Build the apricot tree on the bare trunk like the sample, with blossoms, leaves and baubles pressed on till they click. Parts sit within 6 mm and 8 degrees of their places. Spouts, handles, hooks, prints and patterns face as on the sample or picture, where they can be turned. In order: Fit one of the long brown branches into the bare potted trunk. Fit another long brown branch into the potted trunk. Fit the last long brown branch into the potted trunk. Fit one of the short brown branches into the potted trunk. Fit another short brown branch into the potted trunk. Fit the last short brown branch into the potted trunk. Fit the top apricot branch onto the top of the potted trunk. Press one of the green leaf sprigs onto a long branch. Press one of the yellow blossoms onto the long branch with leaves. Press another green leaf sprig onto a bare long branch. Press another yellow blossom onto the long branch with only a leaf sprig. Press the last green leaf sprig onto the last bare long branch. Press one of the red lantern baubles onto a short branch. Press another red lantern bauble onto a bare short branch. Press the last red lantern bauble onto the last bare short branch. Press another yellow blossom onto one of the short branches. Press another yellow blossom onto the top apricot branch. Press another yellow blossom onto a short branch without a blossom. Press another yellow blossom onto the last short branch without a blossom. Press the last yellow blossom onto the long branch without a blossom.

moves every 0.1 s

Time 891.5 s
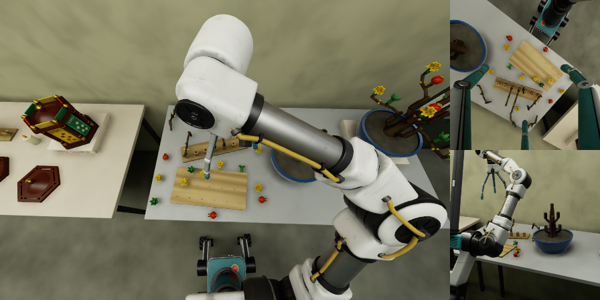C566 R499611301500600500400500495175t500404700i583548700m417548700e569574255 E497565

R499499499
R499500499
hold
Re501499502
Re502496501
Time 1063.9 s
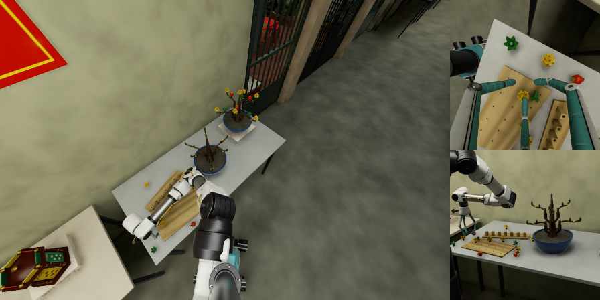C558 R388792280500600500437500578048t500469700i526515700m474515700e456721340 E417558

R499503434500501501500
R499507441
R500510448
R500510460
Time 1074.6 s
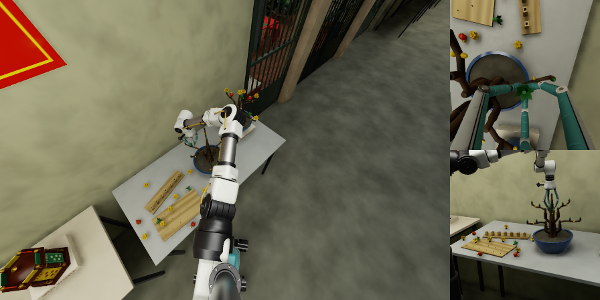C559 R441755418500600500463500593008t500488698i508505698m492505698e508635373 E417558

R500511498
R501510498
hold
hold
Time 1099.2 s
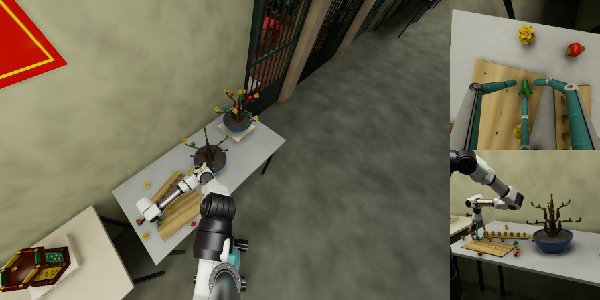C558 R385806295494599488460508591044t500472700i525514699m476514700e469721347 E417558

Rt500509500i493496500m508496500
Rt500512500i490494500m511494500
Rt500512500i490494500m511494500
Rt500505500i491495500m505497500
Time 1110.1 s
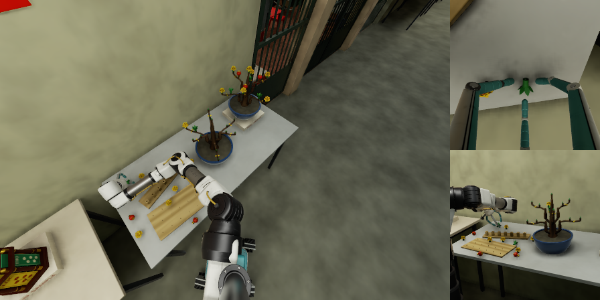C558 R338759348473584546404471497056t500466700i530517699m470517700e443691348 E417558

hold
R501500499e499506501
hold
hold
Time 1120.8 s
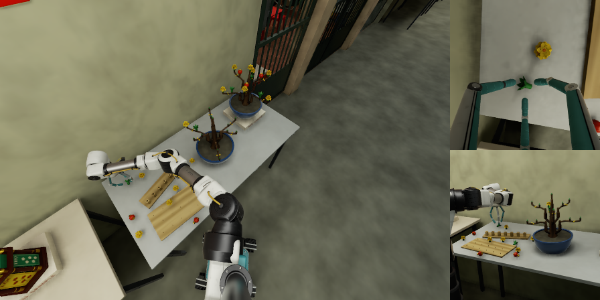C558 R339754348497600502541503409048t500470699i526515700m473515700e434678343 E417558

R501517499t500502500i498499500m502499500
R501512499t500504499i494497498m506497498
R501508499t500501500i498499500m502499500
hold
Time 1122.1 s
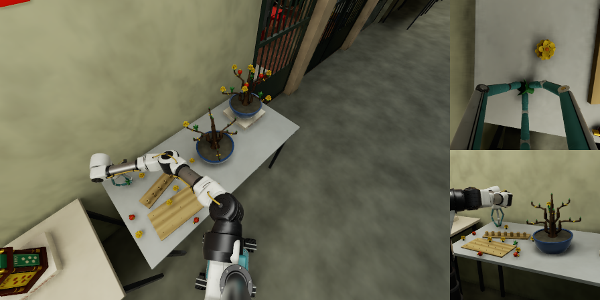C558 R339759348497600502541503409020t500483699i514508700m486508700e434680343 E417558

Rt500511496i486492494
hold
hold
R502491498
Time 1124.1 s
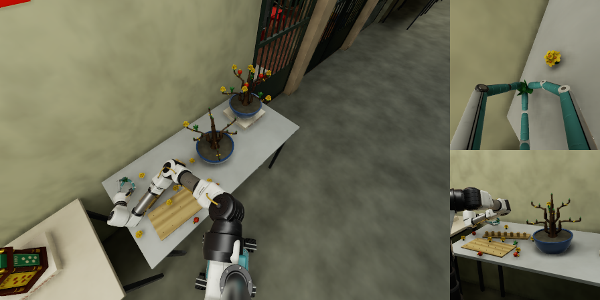C558 R340751347465540584515592463017t500484698i513507698m487507699e435694338 E417558

hold
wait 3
R500499501i488492495m514494495
hold
hold
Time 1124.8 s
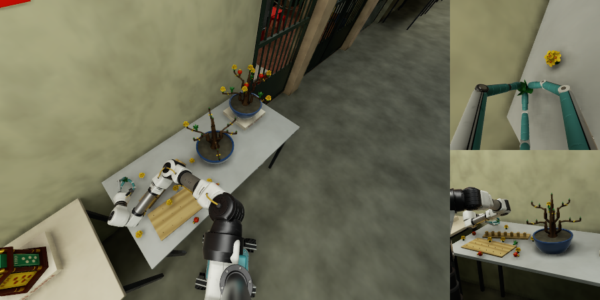C558 R340751348465540585515592463017t500484698i513507698m488507699e435694338 E417558

R501498499t500507498i489493496m511494496
Rt500505499i492495497m508495497
hold
hold
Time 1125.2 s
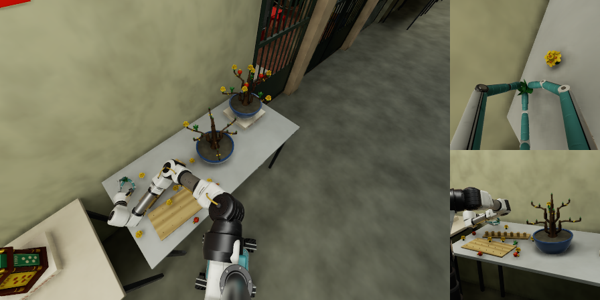C558 R340751348465540585515592463018t500484699i513507699m487507699e435694338 E417558

R501502499499500498500i491496497
R501506499498500496500
R500508499497500494500
R500509499496500494500
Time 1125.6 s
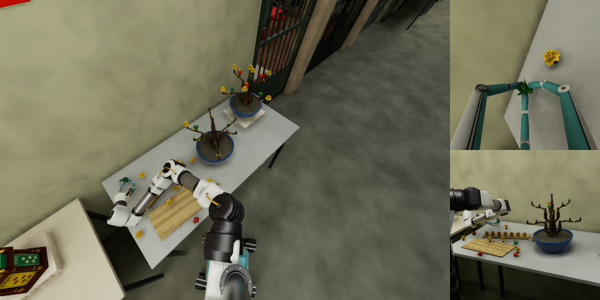C558 R340753348466543584519590461018t500483699i513507699m487507699e435694337 E417558

R500509499496500494500
R501509499496500494500
R501509499
R501507499
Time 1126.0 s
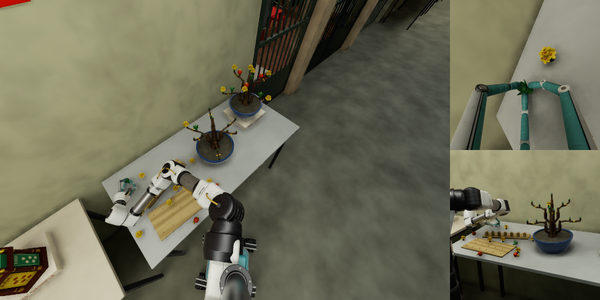C558 R340756348469548582524587458018t500483699i513507699m487507699e435694337 E417558

R501505499500500499500
hold
hold
hold
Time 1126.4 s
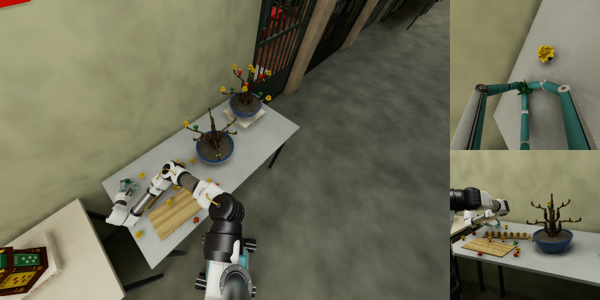C558 R340758348470549582525587457018t500483699i513507699m487507699e435695336 E417558

R501500499
hold
R501501499
Rt500507498m509495497
Rt500509497i490495496m510495496
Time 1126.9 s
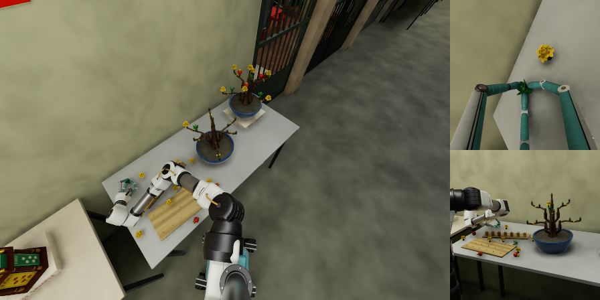C558 R340759348470549582525587457018t500483699i513506698m487506699e434695336 E417558

Rt500510497i488495496m512494496
Rt500511497i488494496
hold
hold
R501498499
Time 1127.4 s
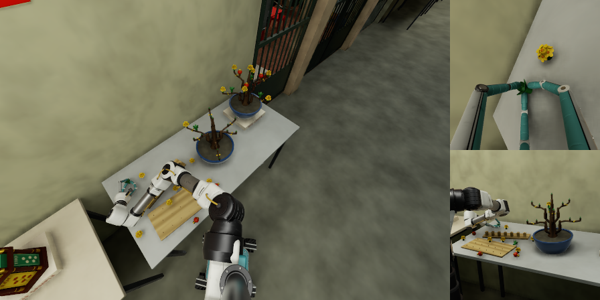C558 R340759348470549582525587457017t500483699i512506698m487506699e434695336 E417558

Rt500505498i494497498m506497498
Rt500499500i500499500m501500500
Ri501500500m499500500
Rt500499500i501501500m499501500
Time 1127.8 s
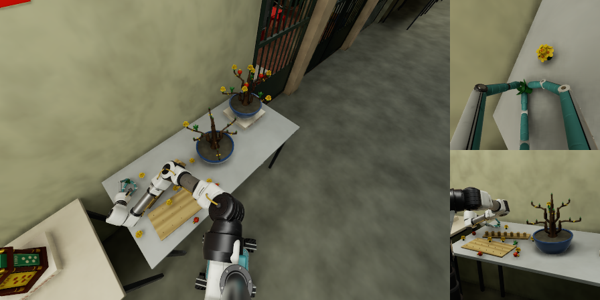C558 R340759348470549582525587457020t500481699i514506699m486506699e435695336 E417558

Rt500498500i502501500m498501500
Rt500498500i502502500m498502500
Rt500491500i508505500m492506500
Rt500490500i510507500m490507500
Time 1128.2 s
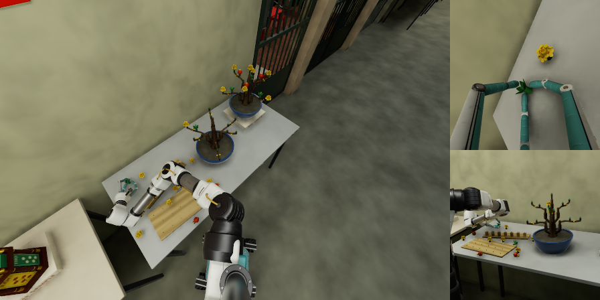C558 R340759348470549582525587457032t500475699i519510699m481510699e435695336 E417558

Ri508506500
Rt500498500i504503501m493505501
Ri502501501m494506501
Rm494506502
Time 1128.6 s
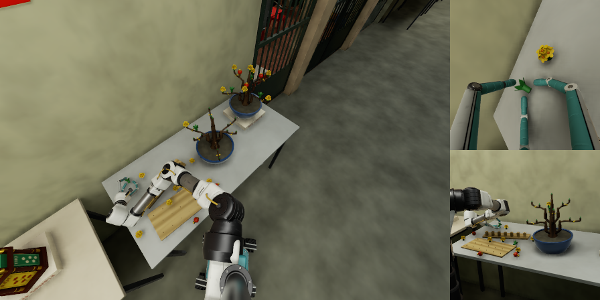C558 R340758348470549582525587457044t500470699i525515699m477511698e434695336 E417558

R501499499t500497500i503502500m491509501
R501497499m491510502
Rt500496500i504502500m489511501
R500497499m489511502
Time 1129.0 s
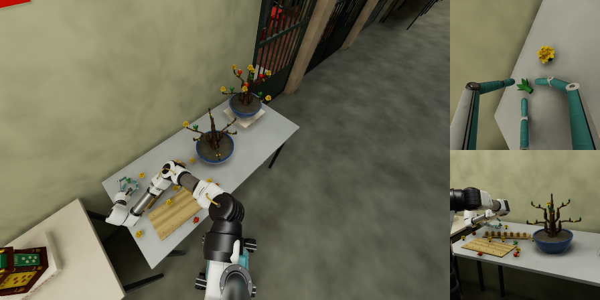C558 R340758348470549582525587457053t500467699i529516699m472514699e434694337 E417558

Rm491511501
Rm492511501
Rm493510501
R501501498
hold
Rm495510501
Rm495510502
hold
R501500497m495511502
R503498493m496511501
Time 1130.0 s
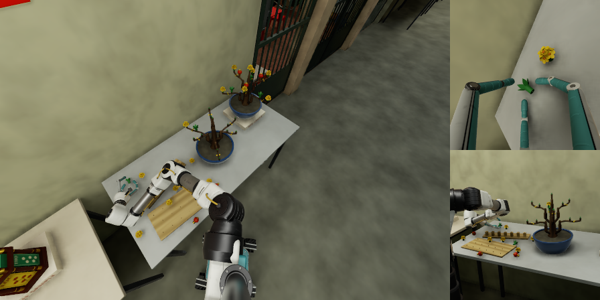C558 R340757348470549582524587457056t500466699i530517699m469516700e434694337 E417558

R506494487m496511501
R513488482499500499500
R521483481497500499500t500502500i497499500m501503500
R535477487492501499500t500503500m504496499
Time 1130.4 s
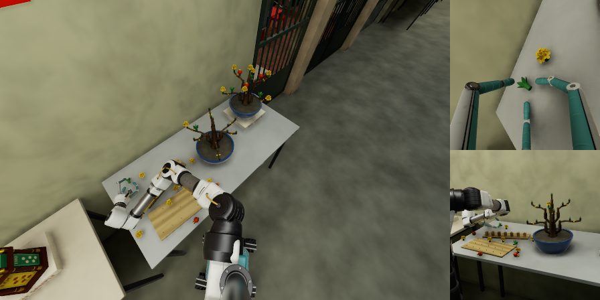C558 R343754343470550581525586456060t500466699i529517699m466525701e435694338 E417558

R547474497486503499500m503493499e529485539
R553473504481504498500i499499500m504494499
R552475508479505497500m504496500
R548477509478505497500t500503500i496497499m504497499
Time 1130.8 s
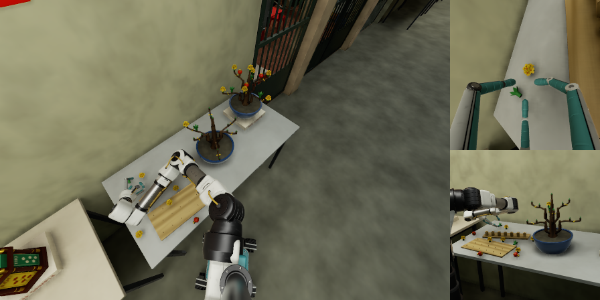C558 R359747343473565571525576440051t500469699i527515699m471517699e446688351 E417558

R545478509478505497500t500508499i490494498m508495498
R543479509478505497500t500501500i499499500m502499500
R543480510478505496500t500497501i503502501m499500501
R543481510478506496500t500495501i506504501
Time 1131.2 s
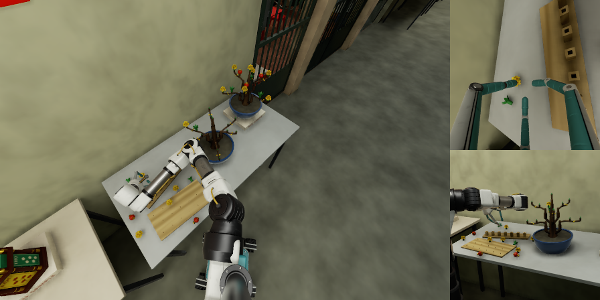C558 R374742345479582553523557421043t500472699i523513699m475514699e461682363 E417558

R543481511478506495500
R545480511478506495500
R546480512479506495500
R545481511481506496500
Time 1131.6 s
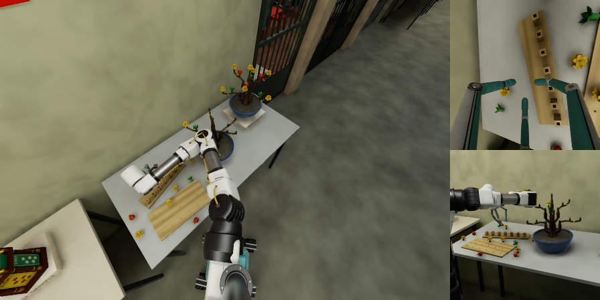C558 R389737347486594532520534408048t500470700i526515699m474515700e478672372 E417558

R542482510483505496500
R535485508487504496500
R527488506491503497500
R516493503495501498500
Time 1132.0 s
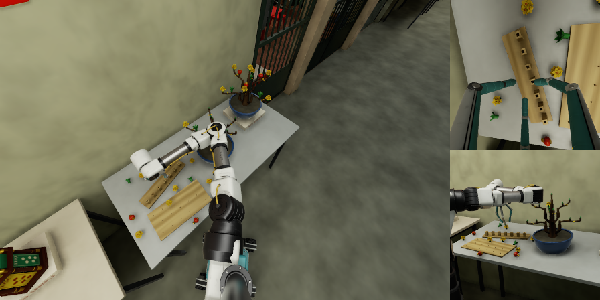C558 R401733349491598517516519403048t500470700i526515699m474515700e492664375 E417558

hold
R503498499
hold
hold
R501497499
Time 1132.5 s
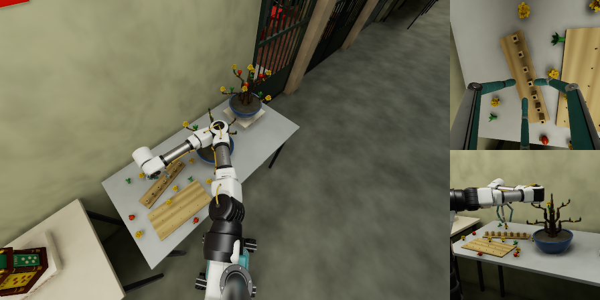C558 R404732349492599514516515403048t500470700i526515699m474515700e494663375 E417558

R501493499e502495500
R501487499e503490500
R501480499e503485499
R501474499e503481499
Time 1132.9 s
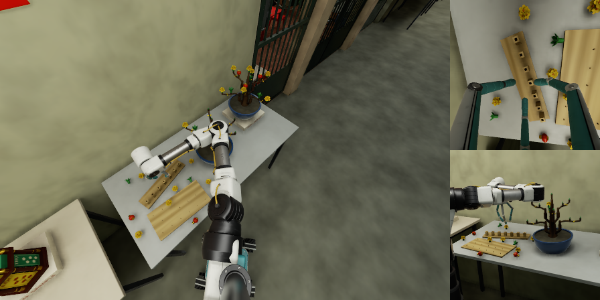C558 R402731350492599514516515403048t500470700i526515699m474515700e492663375 E417558

R500468499e502478499
R500468498e502478499
R500468498e502477499
R501470498e503476499
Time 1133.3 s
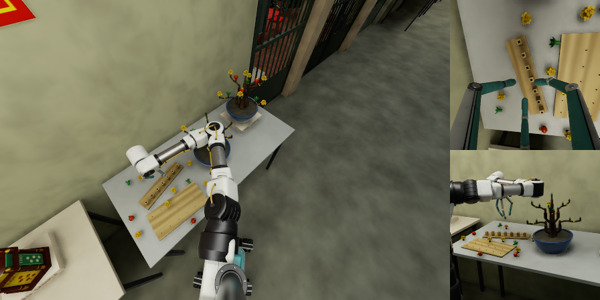C558 R397730350492599514516515403048t500470700i526515699m474515700e487665375 E417558

R501470499e503475499
R501469499e503474499
R501470499e503474499
R501470499e502473499
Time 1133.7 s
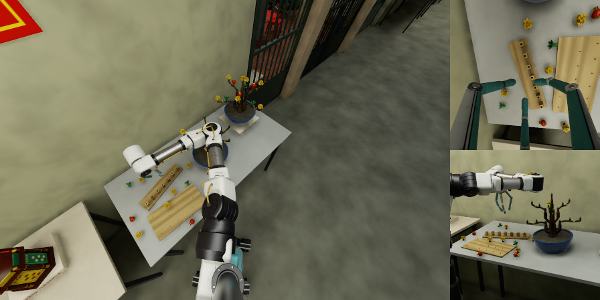C558 R394730351492599514516515403048t500470700i526515699m474515700e484665375 E417558

R501470498e502473500
R501473499e502476500
R501477499e502479500
R501479499e503481500
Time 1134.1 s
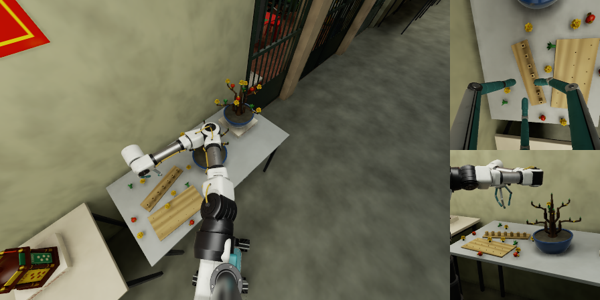C558 R392729351492599514516516403048t500470700i526515699m474515700e482667375 E417558

R501478498e502480500
R500478498e502481500
R501478498e502481500
R501479499e503482500
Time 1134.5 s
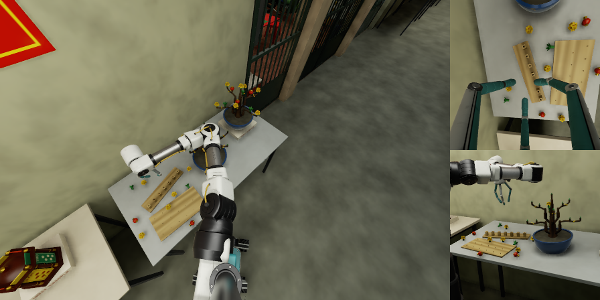C558 R392729351492599514516516403048t500470700i526515699m474515700e482668375 E417558

R501478499e503481500
R501477499e503479500
R500477498e502479500
R500479498e502480500
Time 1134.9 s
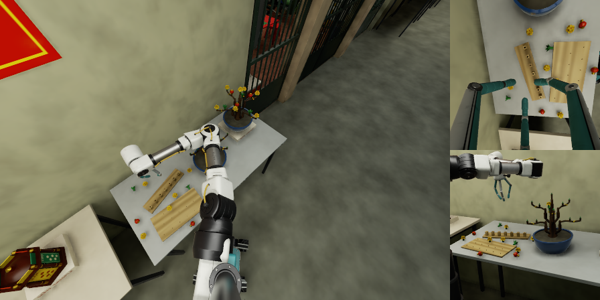C558 R391730351492599514516515403048t500470700i526515699m474515700e481669375 E417558

R501484498e503483500
Re504489500
hold
hold
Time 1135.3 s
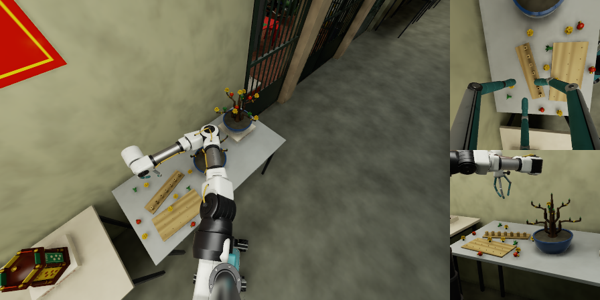C558 R391732351492599514516515403048t500470700i526515699m474515700e481671375 E417558

hold
hold
B501499504
B504495516
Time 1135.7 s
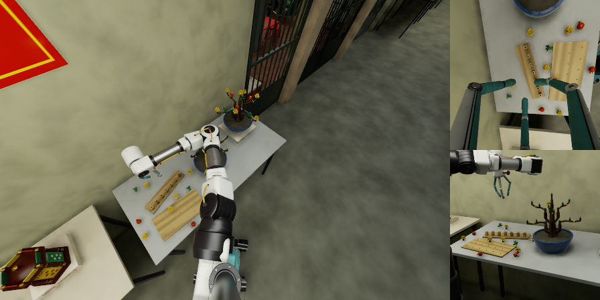C558 R391732351492599514516516403048t500470700i526515699m474515700e481671375 E417558

R500498499 B508490533
B513485549
B516482561
B518480568
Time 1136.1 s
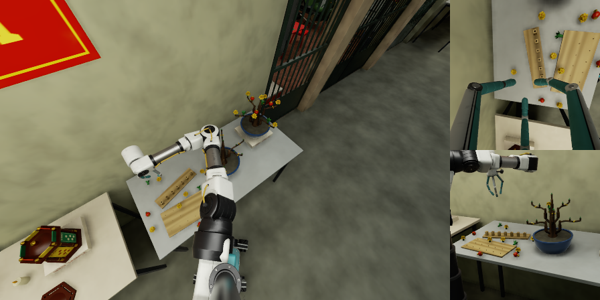C558 R391732352492599514516515403048t500470700i526515699m474515700e486671375 E417558

B518480569
B517481564
B514484555
B511488541
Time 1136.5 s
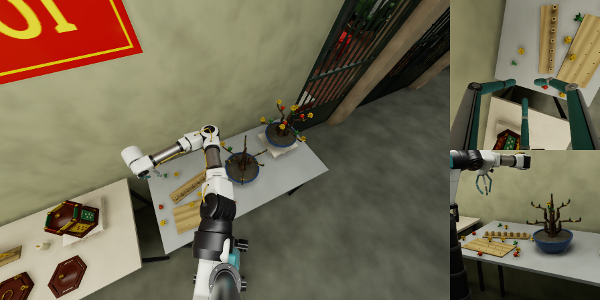C559 R391732350492599514516515402048t500470700i526515699m474515700e484671373 E417558

B506494524
hold
hold
hold
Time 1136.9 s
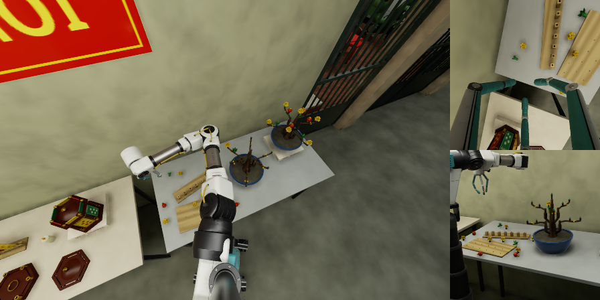C559 R391731350492599515516516403048t500470700i526515699m474515700e480671374 E417558

hold
hold
hold
hold
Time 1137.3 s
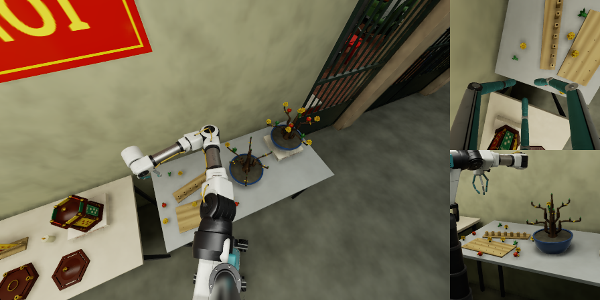C558 R391732351492599514516516403048t500470700i526515699m474515700e481671375 E417558

hold
hold
hold
R501504502
R500511505499500500500
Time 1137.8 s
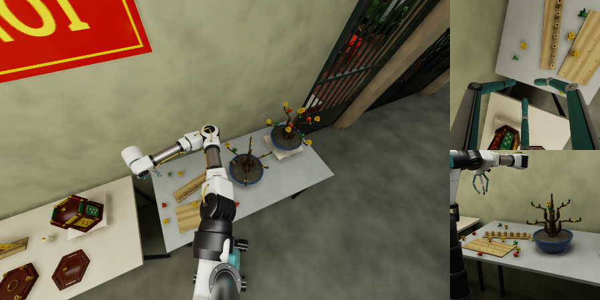C558 R391732351492599514516516403048t500470700i526515699m474515700e481671375 E417558

R499521511498501500500
R498529516497501499500
R498539521496502499500
R497547526494502499500
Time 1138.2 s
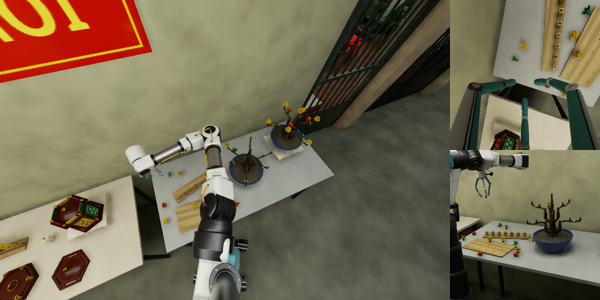C558 R390741356493599511515512402048t500470700i526515699m474515700e483671375 E417558

R497552528493502498500
R497554530493502498500
R496554530493502498500
R496554530493503498500
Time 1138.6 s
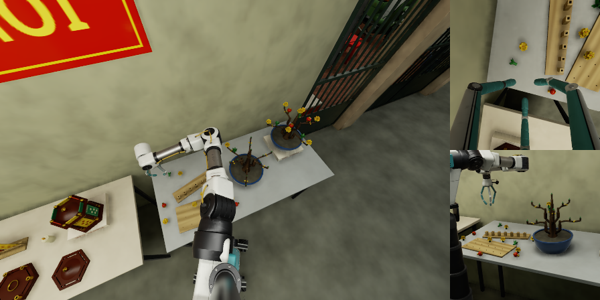C558 R389760365496600503513503401048t500470700i526515699m474515700e483675374 E417558

R497554530492503498500
R497554530492503498500
R496554530493502499500
R497553529494502499500
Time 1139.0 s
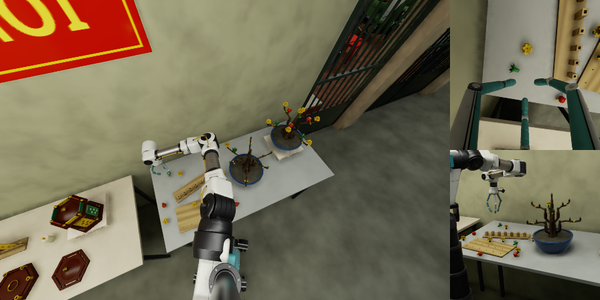C558 R388776374499600494510494401048t500470700i526515699m474515700e478684371 E417558

R497548526495502499500
R498542522496502499500
R498532517498501499500
R499523512499501499500
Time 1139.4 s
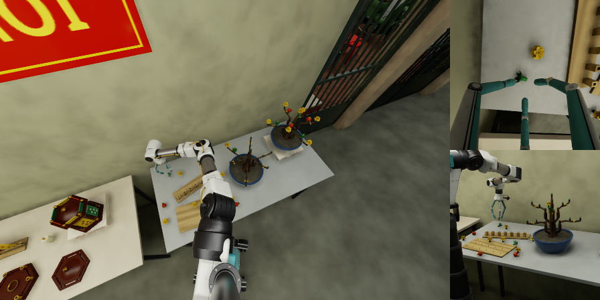C559 R387794383501599487507487401048t500470700i526515699m474515700e471692366 E417558

R500513507
hold
hold
hold
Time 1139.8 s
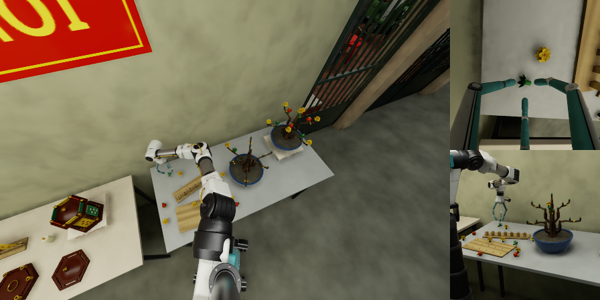C558 R387798385501599486507486401048t500470700i526515699m474515700e468695364 E417558

hold
hold
hold
R501497498
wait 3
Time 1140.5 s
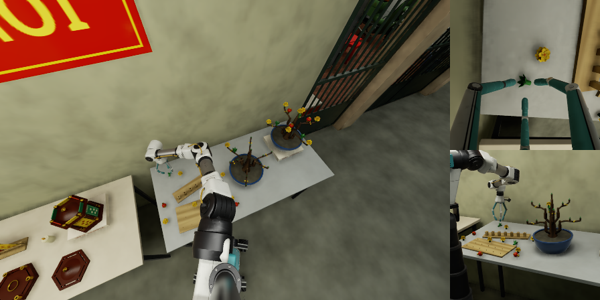C558 R387798385501599487507486401048t500470700i526515699m474515700e468694364 E417558

R502505497502499501500
R502512495505498501500
R503518494505498501500
R502521493504499500500
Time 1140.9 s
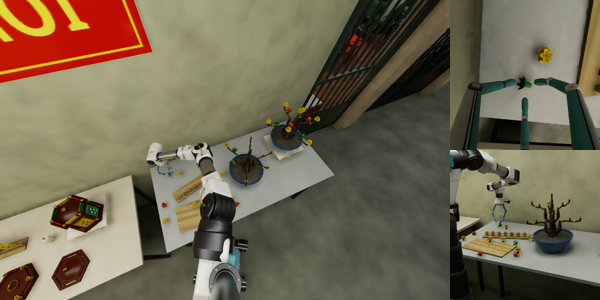C558 R387801385501600490509490401048t500470700i526515699m474515700e469696364 E417558

R501519496
R501517496501500500500t500502500i498499500m502499500
R501512497t500504499i496497499m505497499
R502508498t500502500i499499500m501499500
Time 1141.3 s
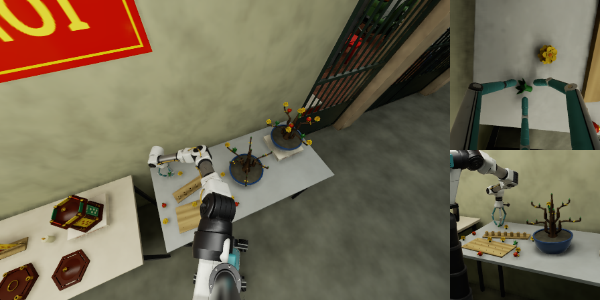C558 R387808384501600492509492401042t500472699i524514699m477513699e468699362 E417558

hold
Ri501501501
R501499498
Rt500503500i498499500m503499500
Rt500509500i493496500m508496500
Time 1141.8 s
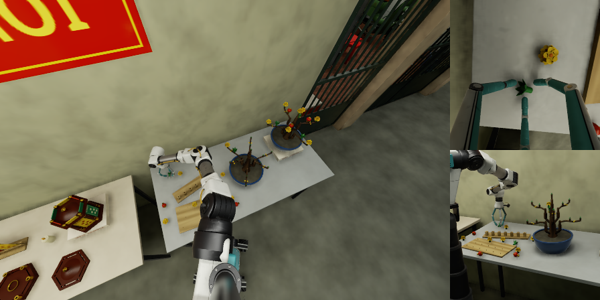C558 R387809384501600492509492401043t500472700i524514700m476514700e468700362 E417558

Rt500512500i489494500m511494500
Rt500512500i490494500m511494500
Rt500501500i498499500m501499500
Rt500505498i494497497m506496497
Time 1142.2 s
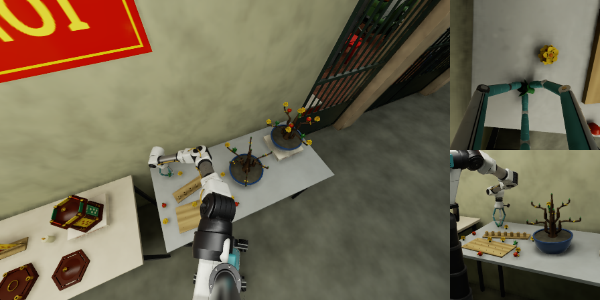C558 R387809384501600492509492401022t500483700i516509700m485509700e468700362 E417558

Rt500509496i489493495m512493495
Rt500512496i486492495m515492495
Rm514492495
hold
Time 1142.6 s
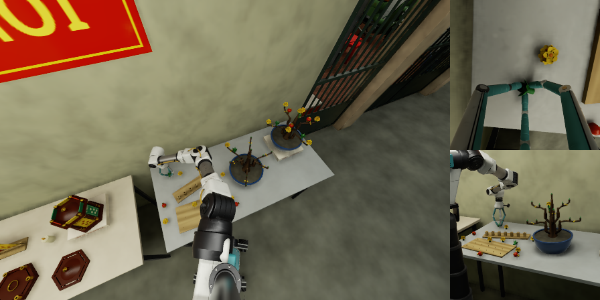C558 R387809384501600492509492401019t500485699i514508699m486508699e468700362 E417558

hold
R501490499
R503482497e504491506
R512476491501502499500e514484512
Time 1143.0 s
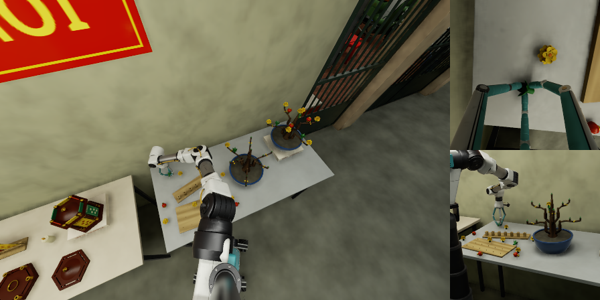C558 R387807384501600492509492401018t500485699i514508699m486507699e469698362 E417558

R525474483501505496500e523479516
R540474473501509493500
R549473466501512491500
R556474461502515488500
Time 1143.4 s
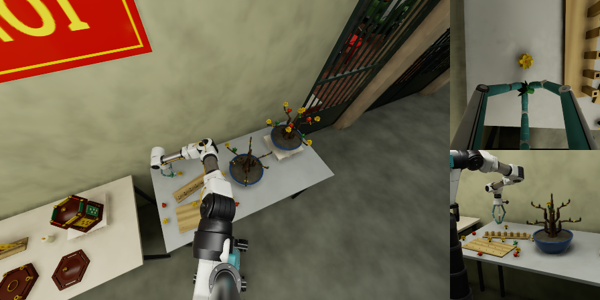C558 R398799377506600493500493400018t500485699i514508699m487507699e478690369 E417558

R558475459502517487500
R558476459503519485500
R558477460504520485500i488492495m513494495
R559477461505521484500
